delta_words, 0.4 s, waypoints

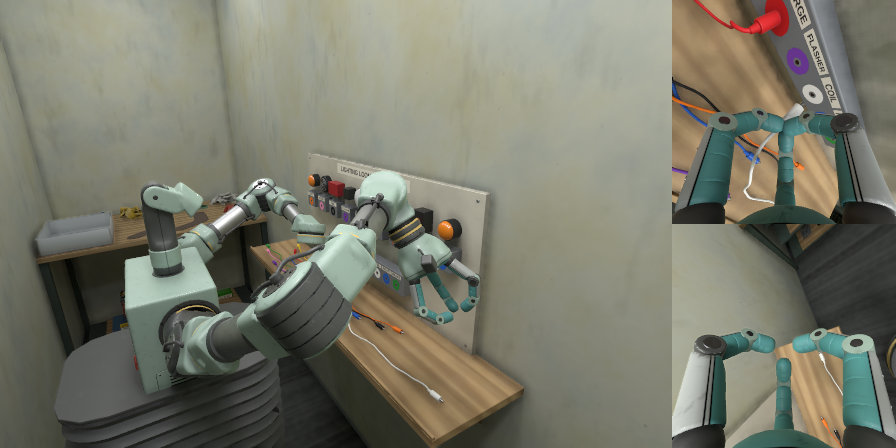R 197 357 565, 50 81 -30, -69 59 42, 23, tips 0 -19 133, 17 9 133, -17 9 132. L 55 534 1091, 59 74 34, 64 -68 37, 1, tips 0 7 129, 9 -4 132, -10 -3 132. Base. Camera 640, -1 31 95, 100 4 0

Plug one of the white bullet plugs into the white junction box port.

R right 0 open 1t500500500i500501500m500500500 L right 9 down 2 away 4 cw 2 close 1t500498499i490504493m510503492 B500500500
